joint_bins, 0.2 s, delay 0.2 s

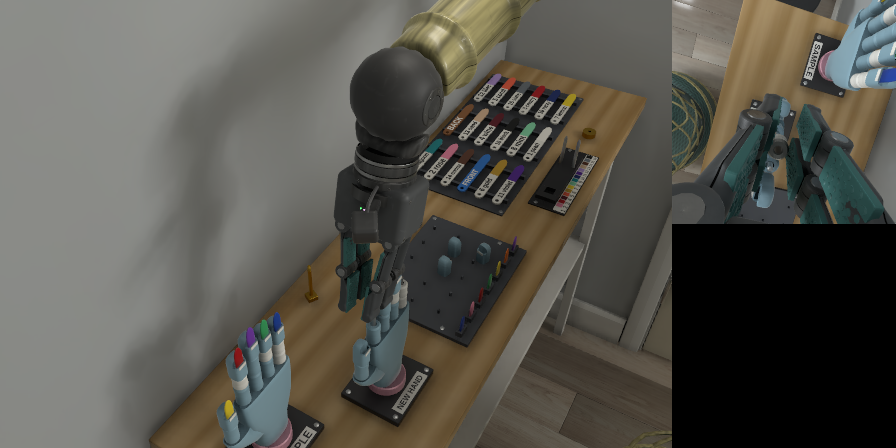R joints 117 -9 88 93 -62 -69 -4, 467 421 219, -5 23 -97, 97 22 0, 16. Torso joints 498. Camera 107 793 791, 55 -50 -67, -70 -72 -3

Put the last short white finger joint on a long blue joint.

128 128 127 129 127 129 128 0 128
